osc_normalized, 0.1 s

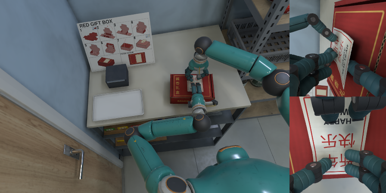R 577 43 88, 0 3 -100, 16 99 3, 17, tips 0 -17 142, 12 18 144, -12 17 144. L 501 61 105, 90 -13 -42, -43 0 -90, 19, tips 0 20 146, 12 -15 146, -12 -16 146. Base. Camera 42 249 929, 48 7 -87, -8 -99 -12

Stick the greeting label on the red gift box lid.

[0.000, 0.000, 0.000, 0.000, 0.000, 0.000, 0.74, 0.000, -0.011, 0.000, 0.000, 0.010, 0.005, 0.000, 0.007, 0.001, 0.000, 0.000, 0.000, 0.000, 0.000, 0.000, 0.73, 0.000, 0.000, 0.000, 0.000, 0.000, 0.000, 0.000, 0.000, 0.000, 0.000, 0.000, 0.000]
